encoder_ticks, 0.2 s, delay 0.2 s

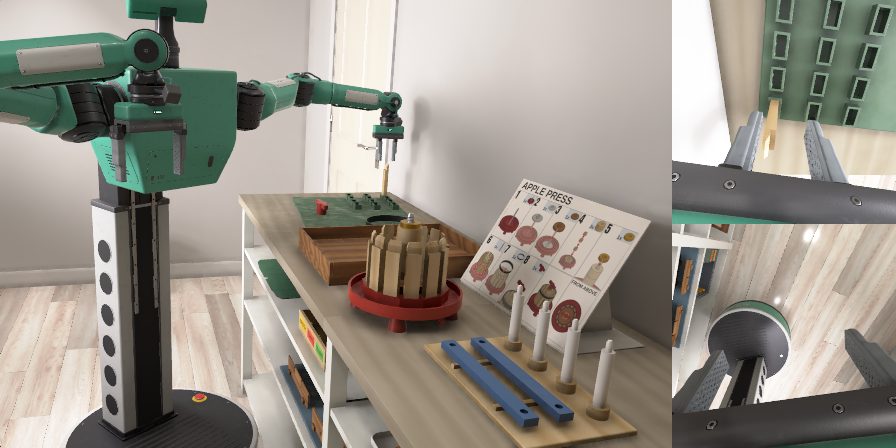R joints 119 67 -101 120 -72 98 -127, 463 -327 322, 0 0 -100, 0 -100 0, 110. L joints 76 114 -89 51 -77 84 -107, 87 962 182, 2 -1 -100, -69 -72 -1, 40. Torso joints 690. Base. Camera 1413 -971 530, -61 75 -26, 77 64 5
3398,2806,904,3408,1225,3165,605,110,2907,3340,1034,2628,1176,3002,831,40,690,0,0,2048

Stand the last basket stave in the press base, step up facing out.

3397,2807,904,3409,1224,3165,605,110,2924,3265,1016,2426,1183,3019,741,40,690,0,0,2048
